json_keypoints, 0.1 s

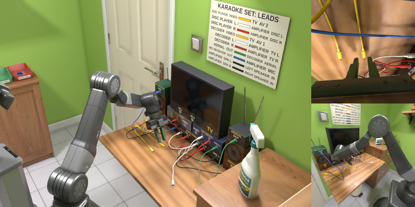R 637 -5 844, -9 -43 -90, 98 -20 -1, 22. Base. Camera -393 -850 1822, 66 57 -49, 65 -76 -1
{"arm": {"points": [648.0, 45.9, 951.6, 616.3, -0.9, 843.7, 657.5, -9.3, 843.5]}, "base": [0.0, 0.0, 0.000]}

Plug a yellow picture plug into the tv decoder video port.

{"arm": {"points": [650.3, 41.4, 930.4, 616.6, -4.4, 822.7, 657.3, -15.0, 822.7]}}
